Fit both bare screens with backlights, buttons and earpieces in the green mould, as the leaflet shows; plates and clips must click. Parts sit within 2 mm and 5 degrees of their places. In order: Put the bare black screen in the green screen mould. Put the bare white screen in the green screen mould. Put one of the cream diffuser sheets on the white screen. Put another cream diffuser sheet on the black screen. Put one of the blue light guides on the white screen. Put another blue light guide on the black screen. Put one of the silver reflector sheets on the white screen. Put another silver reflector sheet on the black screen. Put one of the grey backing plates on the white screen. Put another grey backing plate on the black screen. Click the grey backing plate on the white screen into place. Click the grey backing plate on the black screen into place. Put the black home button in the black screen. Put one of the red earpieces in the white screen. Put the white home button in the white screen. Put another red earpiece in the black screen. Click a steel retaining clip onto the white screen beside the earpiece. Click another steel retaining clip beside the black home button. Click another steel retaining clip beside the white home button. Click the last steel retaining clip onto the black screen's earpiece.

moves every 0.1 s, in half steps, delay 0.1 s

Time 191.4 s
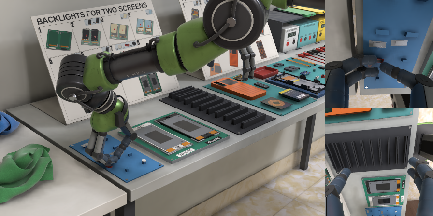C524 R555611572500600500568500427115t500434646i512565647m488565647e646551524 L482641496506600506573491567002t500510629i512489631m488494629e540549458

L514458536
L523468566
L532484593
L538494609
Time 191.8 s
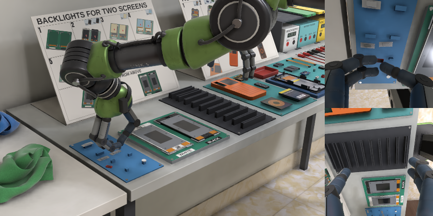C524 R555611572500600500568500427115t500434646i512565647m488565647e646551524 L486636505506600506574492567002t500510629i512489631m488494629e543550459

L538498615
L538498615
L538500612
L537502605
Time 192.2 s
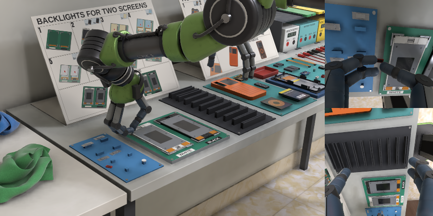C524 R555611572500600500568500427115t500434646i512565647m488565647e646551524 L492636525506600505574492567002t500510629i512488631m488494629e541549464

L532508588
L520518560
L511520533
L507514513
